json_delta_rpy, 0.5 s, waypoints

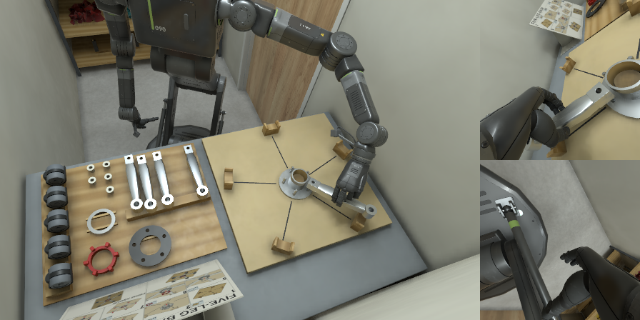R -43 -210 462, -65 53 -54, 3 -69 -72, 96, tips 15 -12 123, 21 106 124, 4 106 125, -12 107 122, -28 104 102. L 439 652 926, 19 17 -97, -90 43 -10, 28, tips 15 -24 124, 23 -67 125, 6 -66 125, -10 -43 56, -22 -42 51. Base. Camera 935 314 1776, -55 0 -84, -17 98 11

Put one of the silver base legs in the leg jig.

{"right": {"position": {"x": -0.2, "y": -0.1, "z": -0.1}, "rotation": {"roll": 0.1, "pitch": 0.1, "yaw": 0.0}, "thumb": {"thumb_x": -0.2, "thumb_y": 0.1, "thumb_z": 0.0}, "index": {"index_x": 0.0, "index_y": -0.1, "index_z": 0.0}, "middle": {"middle_x": -0.1, "middle_y": 0.0, "middle_z": 0.0}, "ring": {"ring_x": -0.1, "ring_y": -0.1, "ring_z": 0.0}, "little": {"little_x": -0.1, "little_y": -0.1, "little_z": 0.0}}, "left": {"position": {"x": -0.4, "y": -0.8, "z": -8.2}, "rotation": {"roll": 0.0, "pitch": -0.1, "yaw": 0.1}, "grip": 0.13, "thumb": {"thumb_x": 2.0, "thumb_y": -24.3, "thumb_z": -7.2}, "index": {"index_x": -0.8, "index_y": 12.1, "index_z": -3.8}, "middle": {"middle_x": -0.5, "middle_y": 11.2, "middle_z": -4.1}, "ring": {"ring_x": -0.5, "ring_y": 0.5, "ring_z": 0.4}, "little": {"little_x": 0.7, "little_y": 0.9, "little_z": 0.8}}, "base": {"forward": -0.1, "left": -0.2, "turn_left": 0.0}}
